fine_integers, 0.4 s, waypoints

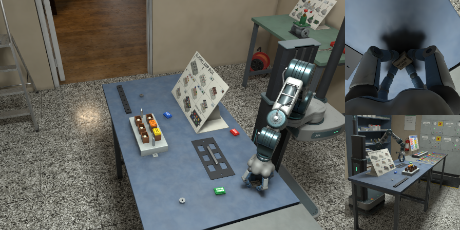R 342 -459 18, 0 0 -100, 100 -7 0, 30, tips 0 -25 156, 30 0 158, 0 24 156, -29 0 158. Base. Camera 1074 -1106 1045, -76 26 -60, 30 95 3
34211,-45938,1829,-23002,-21390,1,2999,0,-2477,15619,2952,0,15792,0,2423,15572,-2919,0,15782,0,0,0

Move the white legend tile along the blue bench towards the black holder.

25128,-52131,11030,-22269,-22156,12,2723,0,-2388,15572,2183,0,15505,0,2240,15481,-2155,0,15491,-2,0,1
